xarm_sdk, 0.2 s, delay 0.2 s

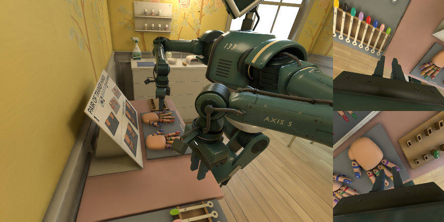R 336 -136 69, 0 -1 -100, -33 -95 1, 21. L 335 365 143, 0 -1 -100, 22 -97 1, 21. Base. Camera 495 621 488, -21 -84 -50, -97 22 4
right.set_servo_cartesian([336.0, -136.3, 68.6, 179.4, -0.2, -19.0])
right.set_gripper_position(161)
left.set_servo_cartesian([335.2, 365.3, 143.4, 179.6, 0.1, 12.8])
left.set_gripper_position(162)
base.move(0.0, 0.0, 0.0)

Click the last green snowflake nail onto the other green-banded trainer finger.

right.set_servo_cartesian([305.1, -243.3, 68.9, 179.4, 0.4, -5.1])
left.set_servo_cartesian([335.3, 365.3, 143.6, 179.6, 0.1, 12.8])
